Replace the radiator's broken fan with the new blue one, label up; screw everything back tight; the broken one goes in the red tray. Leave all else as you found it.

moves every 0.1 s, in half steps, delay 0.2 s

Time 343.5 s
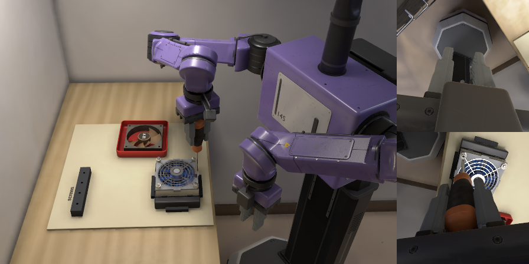C540 R502675451500600500416500446030e476651525 L533692400500600500431500573026e602607362

R500498500500498500500
hold
hold
R500508500498488499500
R501518498498476499500
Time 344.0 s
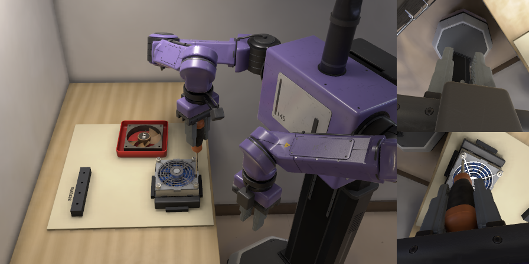C540 R502675451500600501423500436030e476651525 L533692400500600500431500573026e602607362

R501524498498466499500
R501524498500464500500
R500524500500472500500
R500522500500492500500
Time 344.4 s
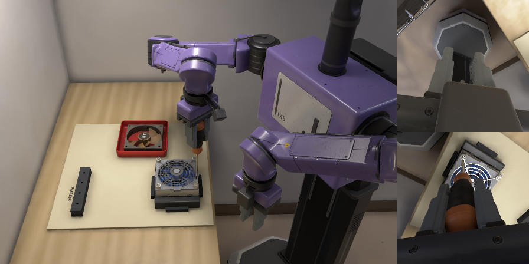C540 R502677451501600500430500429030e476654525 L533692400500600500431500573026e602607362

R500518500500542500500
R500510500500594500500
R500508500500636500500e500456518
R500506500501658498500e501446524
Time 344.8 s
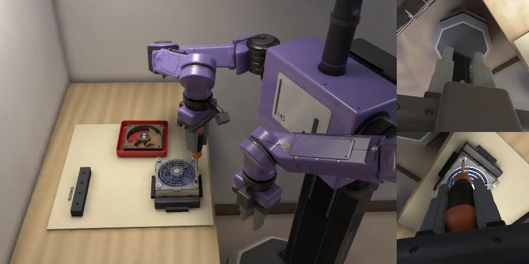C540 R502680451500600500435500424030e476658525 L533692400500600500431500573026e602607362

R500506500501666498500
R500506500501668498500e505440522
R500506500501668498500
R500506500501668498500
